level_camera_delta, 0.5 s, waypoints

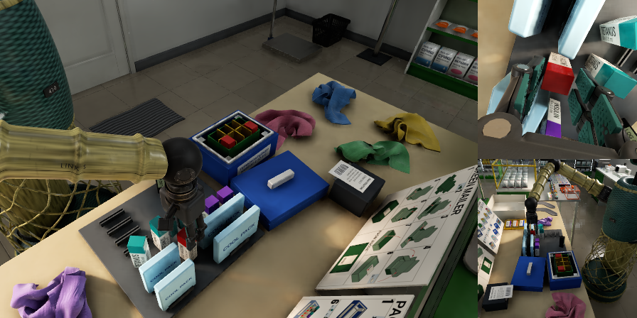R -84 642 413, 1 100 0, -80 1 60, 44. Base. Camera 756, 4 69 72, 100 -6 0

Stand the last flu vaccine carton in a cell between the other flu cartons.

R500501499500500500484 B500500500
